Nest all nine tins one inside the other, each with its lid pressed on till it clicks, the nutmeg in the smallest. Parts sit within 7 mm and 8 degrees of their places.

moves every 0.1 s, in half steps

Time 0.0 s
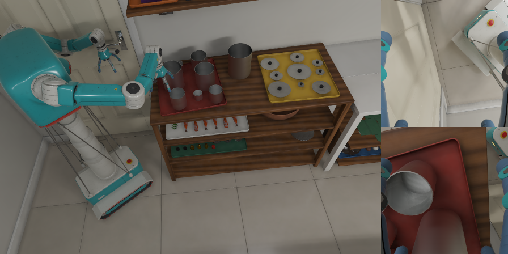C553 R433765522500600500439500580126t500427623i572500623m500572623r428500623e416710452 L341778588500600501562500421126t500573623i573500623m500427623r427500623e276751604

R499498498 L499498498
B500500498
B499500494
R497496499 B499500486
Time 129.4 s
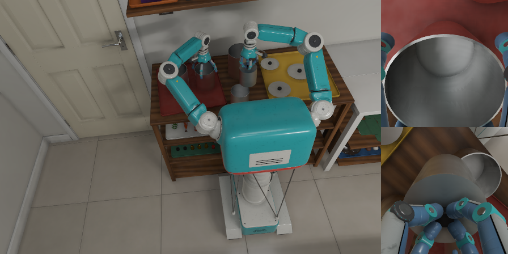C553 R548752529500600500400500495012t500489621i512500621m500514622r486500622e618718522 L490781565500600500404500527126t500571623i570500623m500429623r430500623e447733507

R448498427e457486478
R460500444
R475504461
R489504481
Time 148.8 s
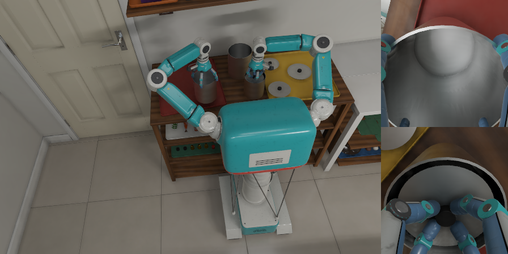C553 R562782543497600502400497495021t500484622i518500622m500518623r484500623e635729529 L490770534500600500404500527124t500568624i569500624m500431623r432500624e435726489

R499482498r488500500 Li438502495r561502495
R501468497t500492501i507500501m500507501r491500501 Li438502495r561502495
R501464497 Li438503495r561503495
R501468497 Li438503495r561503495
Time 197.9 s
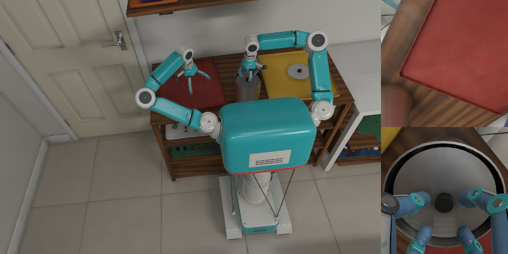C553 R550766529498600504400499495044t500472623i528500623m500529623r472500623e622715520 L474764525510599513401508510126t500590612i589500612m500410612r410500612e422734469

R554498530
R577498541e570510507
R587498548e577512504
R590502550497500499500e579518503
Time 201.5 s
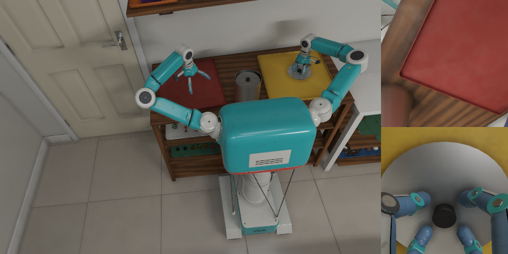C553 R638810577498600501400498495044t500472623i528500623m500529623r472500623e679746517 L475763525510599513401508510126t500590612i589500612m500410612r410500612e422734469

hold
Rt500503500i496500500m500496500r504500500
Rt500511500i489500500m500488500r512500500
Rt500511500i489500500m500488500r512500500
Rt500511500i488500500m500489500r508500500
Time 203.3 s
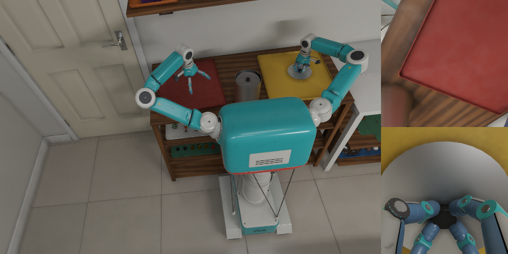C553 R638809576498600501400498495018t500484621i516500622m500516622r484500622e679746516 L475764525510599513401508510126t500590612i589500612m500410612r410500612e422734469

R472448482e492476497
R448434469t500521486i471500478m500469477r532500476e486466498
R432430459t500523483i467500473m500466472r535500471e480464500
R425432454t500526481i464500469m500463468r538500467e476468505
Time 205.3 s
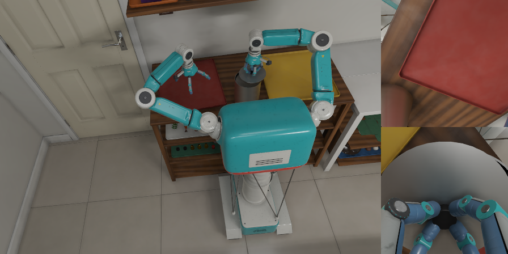C553 R554763531499600501400499495017t500485621i515500621m500516622r484500622e626715520 L474764525510599513401508510126t500590612i589500612m500410612r410500612e422734469

R471502481e472498498
hold
hold
hold
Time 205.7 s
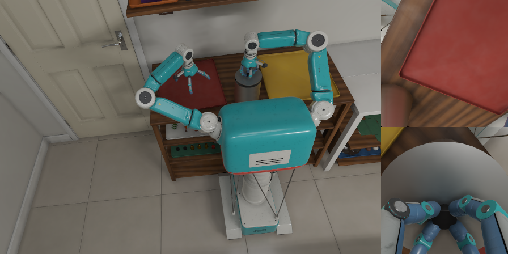C553 R550764529499600500400499495017t500485621i515500621m500516622r484500622e622714520 L475764525510599513401508511126t500590612i589500612m500410612r410500612e422734469

hold
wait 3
R502498499
hold
hold
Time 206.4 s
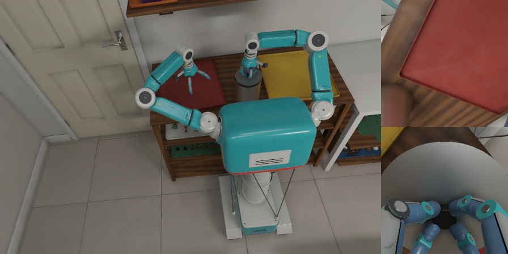C553 R551764529498600500400498495017t500485621i515500621m500516622r484500622e623715520 L474764525510599513401508510126t500590612i589500612m500410612r410500612e422734468

hold
R499508498
R499520498503500501500
R499522498
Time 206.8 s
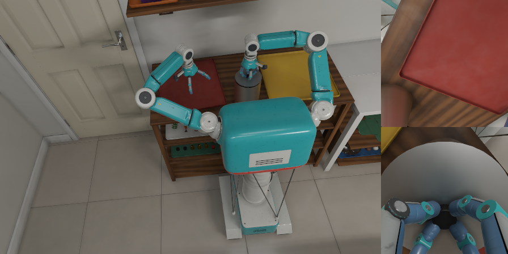C553 R550767529498600501400498495017t500485621i515500621m500516622r484500622e623715520 L474764525510599513401508510126t500590612i589500612m500410612r410500612e422734468

R499518498
R499516498499500498500
R501516497
R501522497498498496500
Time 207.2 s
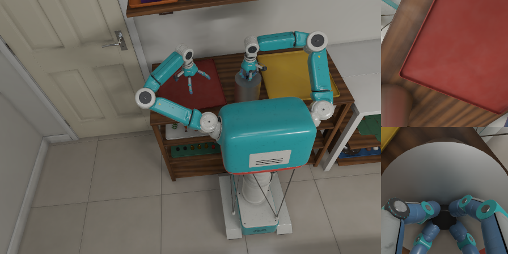C553 R550769529498600502400498495017t500485621i515500621m500515621r484500621e623716521 L475763524510599513401508511126t500590612i589500612m500410612r410500612e422733468

R502528499
R500530500496500495500
R501528497
R501514497
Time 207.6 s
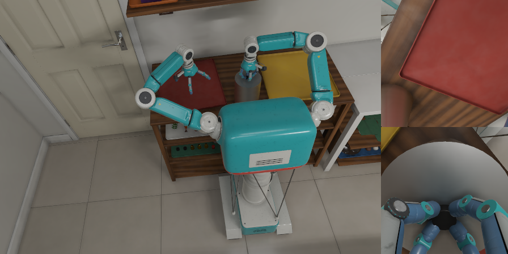C553 R550769529499600501400499495017t500485621i515500621m500515621r484500621e622717522 L475764524510599513401508511126t500590612i589500612m500410612r410500612e422733468

R501500497
R501492497e497492493
R501484497e498490492
hold
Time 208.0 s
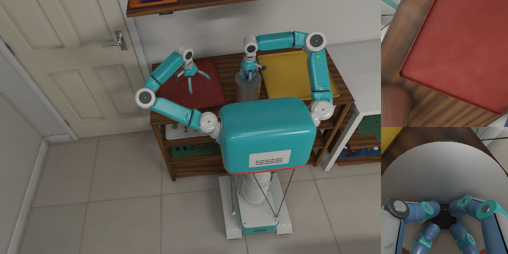C553 R550769529500600500400500495017t500485621i515500621m500515621r485500622e622716521 L474764525510599513401509510126t500590612i589500612m500410612r410500612e422734469

hold
hold
hold
Rt500515491i478500486m500477486r523500485
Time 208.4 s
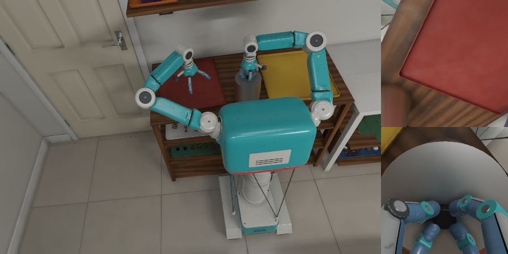C553 R550769529500600500400500495017t500485621i515500621m500515621r484500622e622716521 L474763525510599513401508510126t500590612i589500612m500410612r410500612e422734469

R501486497t500499500i499500500m500499500r501500500
Rt500499500i501500500m500501500r499500500
Rt500498500i502500500m500502500r498500500
R499494498t500497500i502500499m500504500r496500500
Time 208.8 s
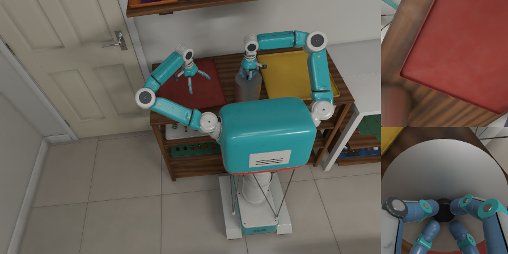C553 R550767529500600500400500495021t500482621i517500622m500517622r483500622e622715521 L475763524510599513401508511126t500590612i589500612m500410612r410500612e422733468

R502496499t500490501i510500501m500511501r489500501
R515476499t500481502i519500501m500519501r481500501
R536456501t500474502i526500501m500526501r474500501
R569466505t500475501i526500501m500526501r474500501
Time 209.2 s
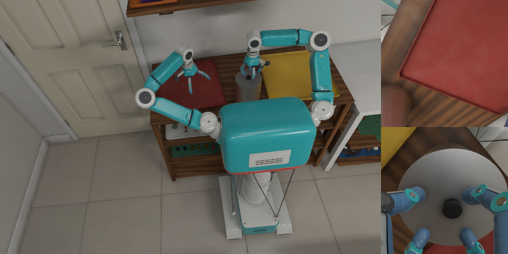C553 R556761529500600500400500495063t500461624i537500623m500537623r463500624e625714520 L474764525510599513401509510126t500590612i589500612m500410612r410500612e422734468

R598486507i519500500m500519500r481500500e594498493
R612496507e607504487
R612496507e605510484
R610498508e603516478
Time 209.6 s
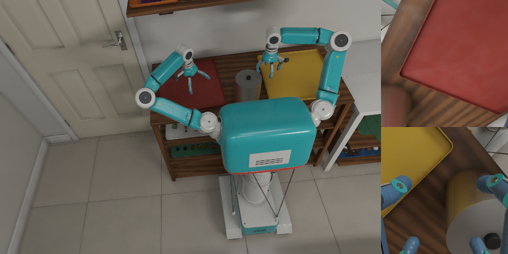C553 R579761531500600500400500495089t500449623i551500623m500551623r449500623e647715517 L474763525510599513401509511126t500590612i589500612m500410612r410500612e422734468

R610498508
R612498507m500501500
R610496508
R610498508e587528455
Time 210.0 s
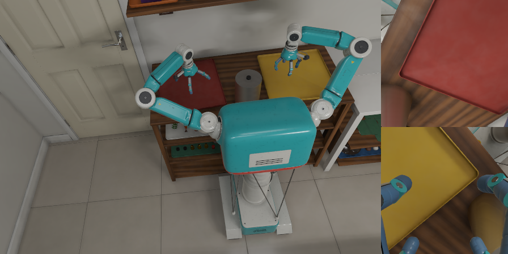C553 R601761532500600500400500495089t500449623i551500623m500551623r449500623e668721510 L474763525510599513401509511126t500590612i589500612m500410612r410500612e422734469

R610498508e580528449
R612496507e575532447
R607498507e566534447
R592498508
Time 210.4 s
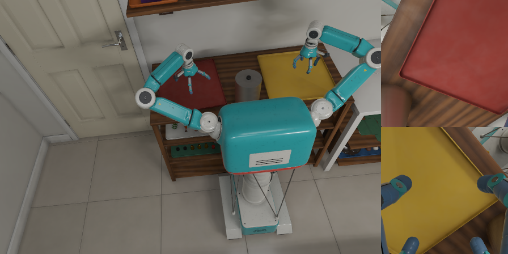C553 R627761534499600500400499495089t500449623i551500623m500551623r449500623e684728498 L475764525510599513401508510126t500590612i589500612m500410612r410500612e422734468

R571498504
R538496502
R512496501
hold
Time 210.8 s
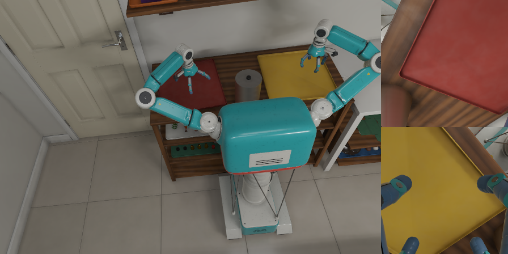C553 R635761535500600500400500495089t500449623i551500623m500551623r449500623e689731493 L474763525510599513401509510126t500590612i589500612m500410612r410500612e422734469

R499498498
hold
hold
hold
